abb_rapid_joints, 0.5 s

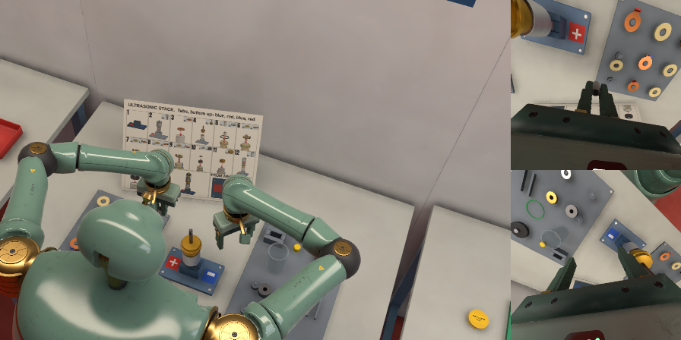R joints 95 34 -93 110 121 -106 64, 433 -119 212, 0 0 -100, -73 69 0, 77. L joints 90 30 -98 96 111 -94 96, 484 123 142, 1 0 -100, 0 100 0, 14. Torso joints 336. Base. Camera -391 -360 1641, 59 15 -79, 33 -94 7
T_ROB_R: MoveAbsJ [95.1,33.8,-92.8,110.4,120.6,-105.6,63.5], vmax, fine, tool0;
T_ROB_R: g_MoveTo 76.6;
T_ROB_L: MoveAbsJ [90.0,29.8,-98.4,95.9,110.7,-94.3,95.7], vmax, fine, tool0;
T_ROB_L: g_MoveTo 13.7;
Set_torso [336.1];
Set_base [0.0,0.0,0.0];

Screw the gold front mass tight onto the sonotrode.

T_ROB_R: MoveAbsJ [85.3,47.9,-91.5,106.5,110.2,-100.1,49.4], vmax, fine, tool0;
T_ROB_L: MoveAbsJ [102.7,19.8,-98.2,102.2,124.8,-99.7,112.4], vmax, fine, tool0;
T_ROB_L: g_MoveTo 10.0;
Set_base [0.2,0.3,0.0];
